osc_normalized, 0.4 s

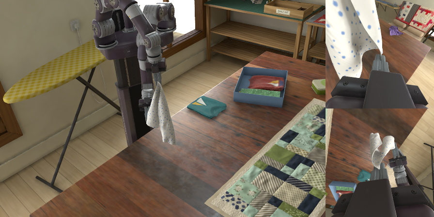R 499 -80 423, 2 3 -100, -52 -85 -3, 4. L 460 -147 202, 84 -42 -34, -45 -89 -1, 2. Base. Camera 1784 -618 1214, -76 32 -56, 44 89 -9

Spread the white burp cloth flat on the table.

[0.026, -0.012, -0.009, 0.041, -0.017, -0.177, 1.00, -0.145, 0.127, 0.086, 0.076, 0.127, -0.182, 0.93, 0.000, 0.000, 0.000]
